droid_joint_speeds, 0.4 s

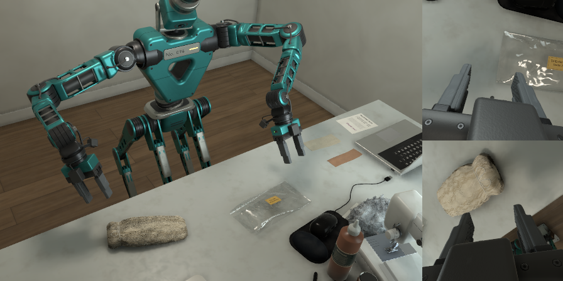R joints 23 78 -13 86 -87 76 -141, 466 -500 873, 40 24 -89, -56 -70 -44, 60. L joints 108 26 -123 88 71 -53 78, 615 148 861, 57 5 -82, 10 -100 0, 60. Torso joints 97. Camera 1360 -749 1784, -64 46 -61, 55 83 5

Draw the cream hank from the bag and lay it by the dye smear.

done
